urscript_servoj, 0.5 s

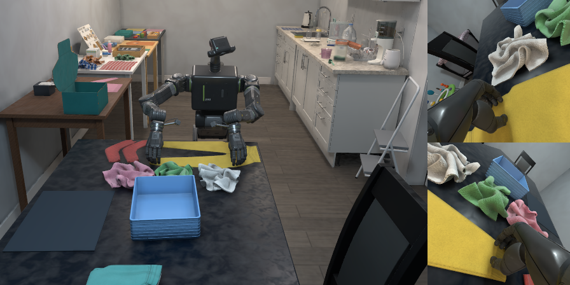R joints 92 30 -68 53 -123 62 -155, 767 -284 776, 1 0 -100, 100 -5 1, 24, tips 15 27 125, 21 66 126, 4 66 125, -12 67 122, -28 69 109. L joints 87 1 -46 43 21 -76 42, 771 85 776, 0 0 -100, -98 -21 0, 27, tips 15 -26 124, 22 -68 125, 4 -68 125, -12 -69 122, -28 -70 110. Torso joints 133. Base. Camera 2671 -64 1632, -93 2 -37, 2 100 2
servoj([1.6129, 0.5320, -1.1784, 0.9189, -2.1493, 1.0829, -2.7071]) # right
rq_move(192) # right
set_thumb([0.015, 0.027, 0.125]) # right
set_index([0.021, 0.066, 0.126]) # right
set_middle([0.004, 0.066, 0.125]) # right
set_ring([-0.012, 0.067, 0.122]) # right
set_little([-0.028, 0.069, 0.109]) # right
servoj([1.5232, 0.0144, -0.8034, 0.7513, 0.3639, -1.3191, 0.7311]) # left
rq_move(184) # left
set_thumb([0.015, -0.026, 0.124]) # left
set_index([0.022, -0.068, 0.125]) # left
set_middle([0.004, -0.068, 0.125]) # left
set_ring([-0.012, -0.069, 0.122]) # left
set_little([-0.028, -0.070, 0.110]) # left
set_torso([0.133])
set_base([0.000, 0.000, 0.0000])

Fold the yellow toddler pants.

servoj([1.6073, 0.5277, -1.1802, 0.9099, -2.1500, 1.0745, -2.7097]) # right
rq_move(230) # right
set_thumb([0.016, 0.038, 0.121]) # right
set_index([0.021, 0.059, 0.123]) # right
set_middle([0.004, 0.063, 0.124]) # right
set_ring([-0.012, 0.060, 0.122]) # right
set_little([-0.028, 0.062, 0.109]) # right
servoj([1.5203, 0.0108, -0.8044, 0.7395, 0.3618, -1.3087, 0.7307]) # left
rq_move(232) # left
set_thumb([0.016, -0.042, 0.120]) # left
set_index([0.020, -0.060, 0.123]) # left
set_middle([0.004, -0.064, 0.123]) # left
set_ring([-0.012, -0.062, 0.122]) # left
set_little([-0.028, -0.065, 0.110]) # left
set_base([0.000, 0.000, -0.0001])
